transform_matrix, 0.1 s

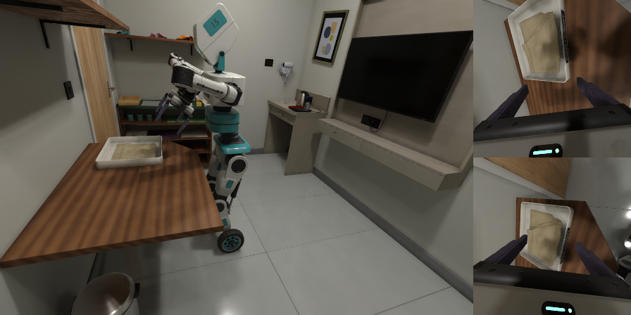R 381 -108 219, 57 0 -82, -82 0 -57, 128. L 380 103 218, 58 0 -82, -82 0 -58, 128. Base. Camera 394 1371 611, -30 -86 -42, -95 30 7
right matrix: 0.002 -0.818 0.575 0.381 -1.000 -0.004 -0.002 -0.108 0.004 -0.575 -0.818 0.219; gripper: 0.128
left matrix: -0.001 -0.817 0.576 0.380 -1.000 0.000 -0.002 0.103 0.002 -0.576 -0.817 0.218; gripper: 0.128
base: 0.000 0.000 0.000

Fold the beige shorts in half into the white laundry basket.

done
